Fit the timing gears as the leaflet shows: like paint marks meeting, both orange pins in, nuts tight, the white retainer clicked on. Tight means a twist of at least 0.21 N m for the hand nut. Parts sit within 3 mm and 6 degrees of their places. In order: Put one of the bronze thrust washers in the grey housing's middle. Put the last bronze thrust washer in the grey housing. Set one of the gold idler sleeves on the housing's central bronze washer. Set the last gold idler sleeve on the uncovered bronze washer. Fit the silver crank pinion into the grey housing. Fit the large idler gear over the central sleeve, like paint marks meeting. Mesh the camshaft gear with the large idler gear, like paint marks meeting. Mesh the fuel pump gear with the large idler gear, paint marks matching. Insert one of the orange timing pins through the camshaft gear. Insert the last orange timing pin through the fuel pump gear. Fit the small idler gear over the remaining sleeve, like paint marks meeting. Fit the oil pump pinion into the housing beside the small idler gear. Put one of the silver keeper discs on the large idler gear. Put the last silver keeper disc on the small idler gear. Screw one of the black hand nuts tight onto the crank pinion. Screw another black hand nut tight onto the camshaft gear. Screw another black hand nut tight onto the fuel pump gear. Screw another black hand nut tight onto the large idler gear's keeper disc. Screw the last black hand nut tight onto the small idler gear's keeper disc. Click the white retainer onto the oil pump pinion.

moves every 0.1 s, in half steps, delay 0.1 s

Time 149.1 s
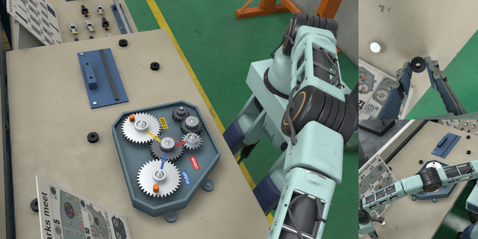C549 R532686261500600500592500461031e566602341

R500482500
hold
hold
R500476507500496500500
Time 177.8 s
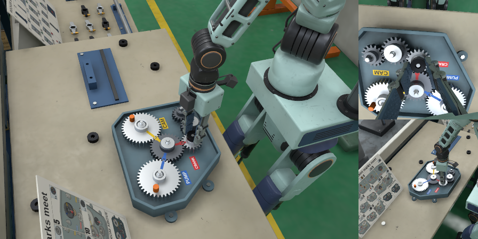C549 R524681396499600500562501421031e570537404

R500500500500504500510
hold
hold
hold
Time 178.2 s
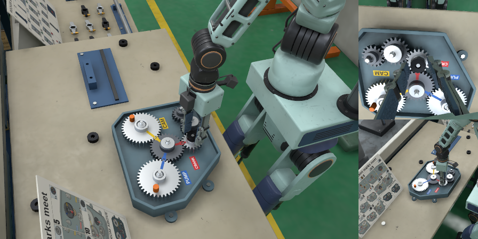C549 R524681396499600500560501420042e570537403

hold
R494478499
R486458501500498500507
R459456505500492500500
R430466509500486500500
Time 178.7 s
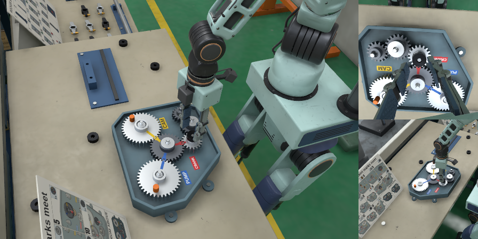C549 R521675396498600500561501421047e573535407

R408482510500480497500
R401498511500474497500e440528459
R399506512500472500500e434532461
R399504512500470500500
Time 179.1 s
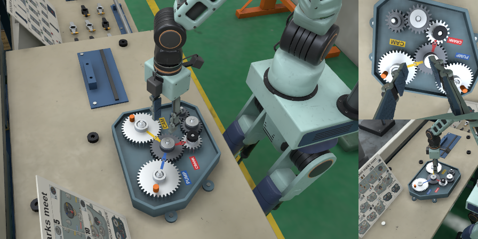C549 R501672399500600500574500432049e564539403

R399504512500470500500
R402506512500472503500
R399504512500472503500
R399504512498470501500
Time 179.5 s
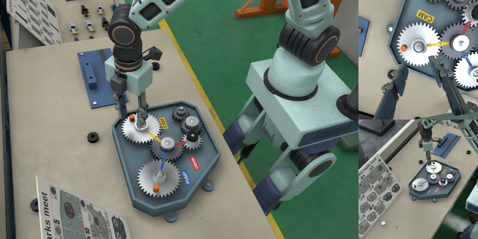C549 R479673402500600500587500450049e549546399

R399512512498470501500
R405522510500472503500
R424544508501472502500e437556499
R445566506500474500500e442558498
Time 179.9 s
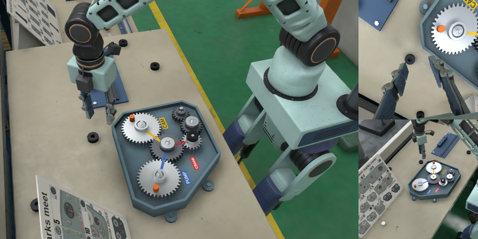C549 R458677404500600500596500471049e533557400

R471568501498480501500e458544501
R491550502500488503500
R500524500
R502508499
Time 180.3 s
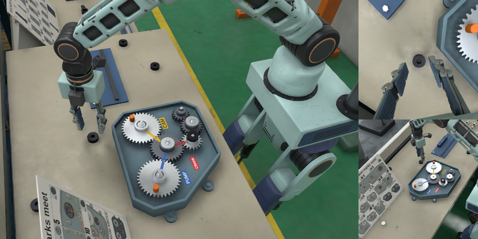C549 R453689405501600500599499484049e523567400

hold
hold
hold
hold
R500516497
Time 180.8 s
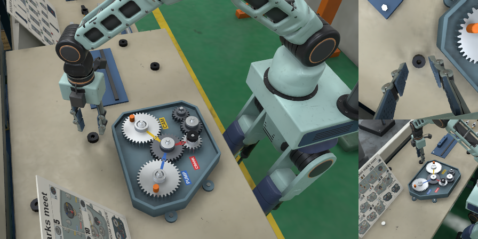C549 R453689405500600500599500484049e523567400

R500532493500498500500
R500540493
R499536496
R500522500
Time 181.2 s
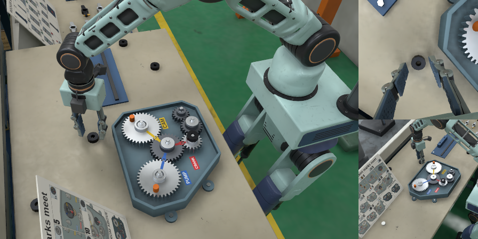C549 R452695404500600500599500485049e521570399

hold
hold
hold
R500500500500498500500
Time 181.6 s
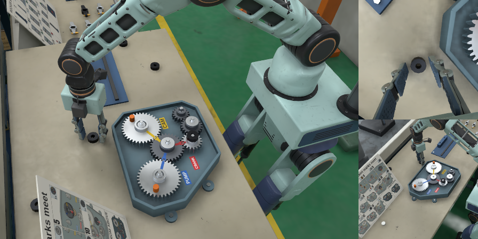C549 R452698404500600500599500485049e520572399

hold
R500500500500500500470
hold
hold
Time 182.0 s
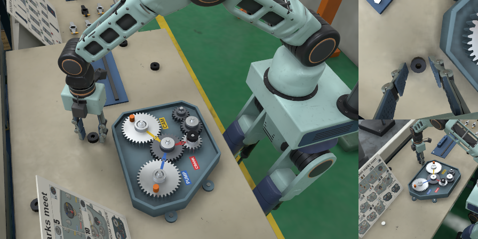C549 R452698404500600500599500485046e520572399

hold
hold
hold
hold
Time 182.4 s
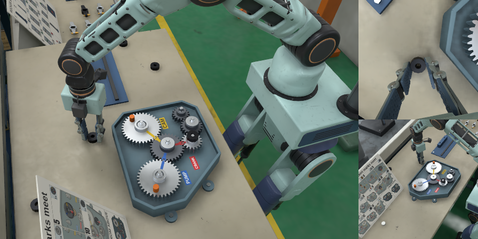C549 R452698404500600500599500485031e520572399

hold
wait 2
R500474500
R500446500
R500422500
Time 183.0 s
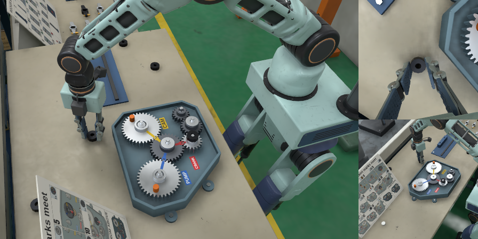C549 R452694404500600500599500485031e520571399

R502418499
R500446500
R500482500
hold
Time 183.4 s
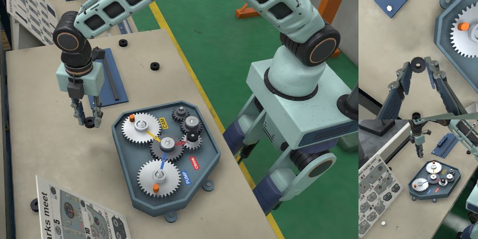C549 R453681404500600500599500485031e526563401

hold
R506480501500496500500
R517460503500488500500e526472501
R545458504500478500500e544456505
